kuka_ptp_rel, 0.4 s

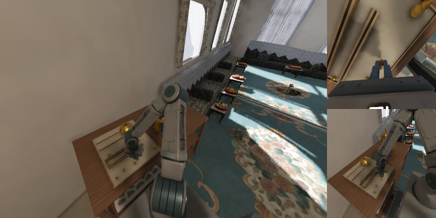R joints -125 -55 -122 136 -83 43 120, 398 -11 56, 0 0 -100, -79 -61 0, 11. Torso joints 531. Base. Camera -13 122 795, 58 -54 -61, -68 -74 1

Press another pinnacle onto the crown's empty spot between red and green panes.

PTP_REL {A1 11.67, A2 5.73, A3 12.45, A4 -4.02, A5 17.05, A6 7.01, A7 -18.14}
GRIP(0.3)
